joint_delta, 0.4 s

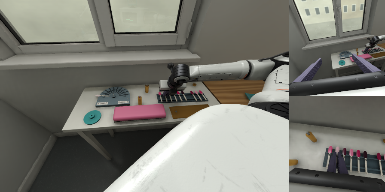R joints 74 92 -88 131 -127 74 83, 396 -450 32, 38 -28 -88, -59 -80 0, 6. L joints 25 52 48 144 -71 94 17, 327 237 367, 70 -64 -33, -67 -74 2, 128. Torso joints 278. Base. Head -40 45. Camera 133 -52 470, 55 -45 -71, -64 -77 0

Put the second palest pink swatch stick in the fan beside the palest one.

R544498564507581562439494 L500500499500499500499500 B500500500 E501500
